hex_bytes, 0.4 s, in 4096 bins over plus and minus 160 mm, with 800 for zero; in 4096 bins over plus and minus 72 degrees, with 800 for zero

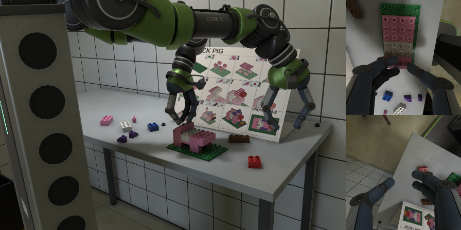R 255 265 710, 1 100 0, -99 1 15, 33, tips 0 -26 146, 12 24 147, -12 24 147. L 11 306 892, 1 100 1, -70 1 -72, 14, tips 0 15 142, 12 -17 145, -12 -14 144. Base. Camera 1138, -2 31 95, 100 6 0

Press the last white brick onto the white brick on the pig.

8018067FD800800800BCE8008008008008008008008008007FB8057ED800800800BFC80085E81D8007BB8198007A6813800800800
